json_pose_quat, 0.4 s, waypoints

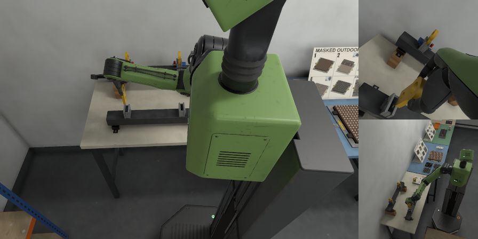R 441 -469 253, -1 -1 -100, 12 -99 1, 27, tips 14 18 124, 14 75 125, 6 45 63, -10 43 55. Base. Camera 135 320 1006, 3 -64 -77, -100 -7 2
{"arm": {"position": [0.441, -0.469, 0.253], "rotation": [0.004, 0.998, 0.058, -0.007], "gripper": 0.027, "thumb": [0.014, 0.018, 0.124], "index": [0.014, 0.075, 0.125], "middle": [0.006, 0.045, 0.063], "ring": [-0.010, 0.043, 0.055]}, "base": [0.000, 0.000, 0.000]}

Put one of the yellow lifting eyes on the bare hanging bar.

{"arm": {"position": [0.440, -0.468, 0.219], "gripper": 0.012, "thumb": [0.017, 0.048, 0.116], "index": [0.019, 0.045, 0.116]}}
